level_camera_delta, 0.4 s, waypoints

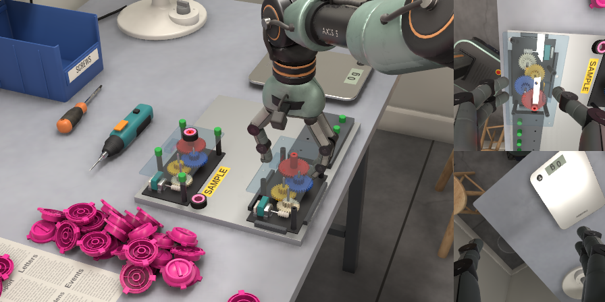R 214 519 1384, 0 100 0, -83 0 -55, 126, tips 0 -75 146, 12 74 147, -12 74 147. L 74 646 860, 0 100 0, -92 0 40, 60, tips 0 41 145, 12 -36 147, -12 -36 146. Base. Camera 735, -2 59 81, 100 4 0

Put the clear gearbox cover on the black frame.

R500500499500500500500 L500506501500500500486t500493499i500505499m500505499 B500500500
